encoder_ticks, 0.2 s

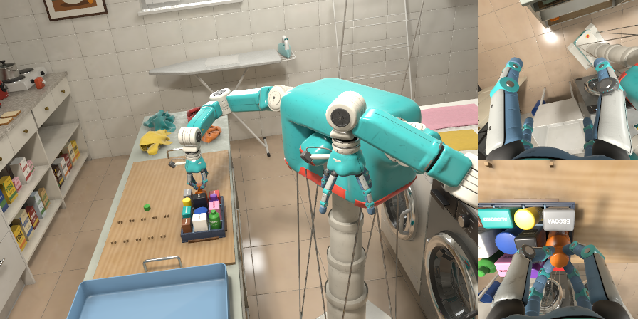R joints 26 77 -32 115 -102 87 24, 370 -419 132, 1 0 -100, -97 -25 0, 19, tips 0 -16 122, 18 0 122, 0 17 122, -15 0 122. L joints 77 81 -35 120 -62 115 -25, 327 321 422, 0 0 -100, 0 -100 0, 126, tips 0 73 123, 73 0 123, 0 -73 123, -73 0 123. Torso joints 561. Base. Camera 935 913 996, -44 -76 -47, -83 55 -12
2343,2928,1682,3354,885,3043,2320,19,0,-16,122,18,0,122,0,17,122,-15,0,122,2921,2969,1654,3408,1346,3354,1763,126,0,73,123,73,0,123,0,-73,123,-73,0,123,561,0,0,2048

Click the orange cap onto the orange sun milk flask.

2339,2924,1679,3352,877,3037,2319,5,0,12,102,-18,0,93,0,-20,91,23,0,90,2921,2969,1654,3408,1346,3354,1763,126,0,73,123,73,0,123,0,-73,123,-73,0,123,561,0,0,2048
